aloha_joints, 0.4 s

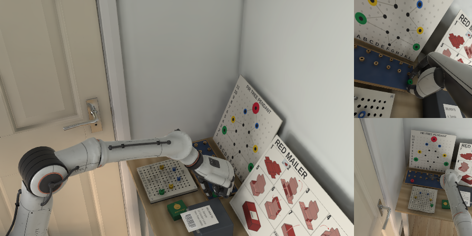R joints 19 13 98 -37 43 36, 663 -249 30, 4 3 -100, 66 -75 0, 8, tips 21 44 177, 27 86 178, 4 62 106, -14 57 93, -30 55 84. Torso joints 278. Base. Camera -246 -789 1169, 63 48 -61, 60 -80 -2
[0.337, 0.236, 1.711, -0.641, 0.744, 0.620, 0.06, 0.021, 0.044, 0.177, 0.027, 0.086, 0.178, 0.004, 0.062, 0.106, -0.014, 0.057, 0.093, -0.030, 0.055, 0.084, 0.278, 0.000, 0.000, 0.000]

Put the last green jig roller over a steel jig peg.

[0.338, 0.239, 1.714, -0.645, 0.734, 0.630, 0.00, 0.021, 0.052, 0.176, 0.028, 0.085, 0.178, 0.003, 0.061, 0.106, -0.015, 0.057, 0.093, -0.030, 0.055, 0.084, 0.278, 0.000, 0.000, 0.000]
